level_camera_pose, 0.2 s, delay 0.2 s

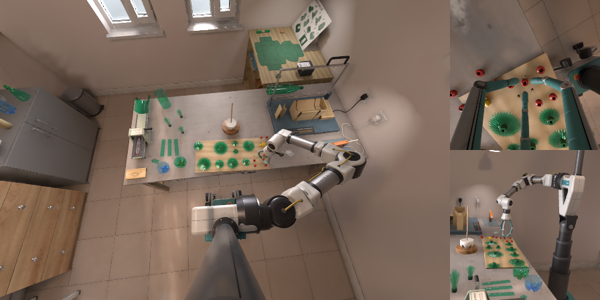R 296 1115 375, 0 100 0, -81 0 -59, 30, tips 0 -22 200, 19 11 200, -19 11 200. Base. Camera 1154, 0 93 37, 100 1 0
R574779344500600500419500441030t500500500i500500500m500500500 B500500500

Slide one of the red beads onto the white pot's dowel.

R574782344500600500419500441030
